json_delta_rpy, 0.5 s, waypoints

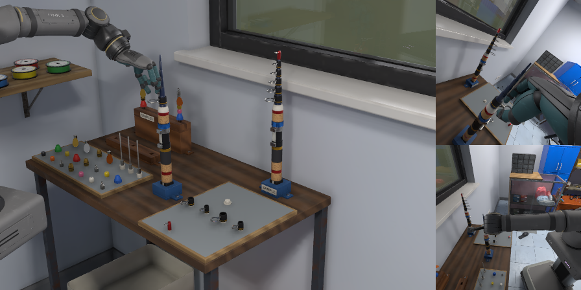R 583 -111 289, 18 -20 -96, -20 -97 17, 8, tips 13 24 104, 13 54 105, 6 37 62. Base. Camera -677 -905 748, 83 41 -38, 43 -90 -2

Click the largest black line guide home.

{"arm": {"position": {"x": 3.9, "y": 0.7, "z": -19.5}, "rotation": {"roll": 0.0, "pitch": 1.1, "yaw": -0.4}, "grip": 0.13, "thumb": {"thumb_x": 0.0, "thumb_y": -1.0, "thumb_z": 0.0}, "index": {"index_x": 0.0, "index_y": 2.0, "index_z": 0.0}, "middle": {"middle_x": 0.0, "middle_y": 0.0, "middle_z": 1.0}}, "base": {"forward": -0.1, "left": 0.1, "turn_left": 0.0}}
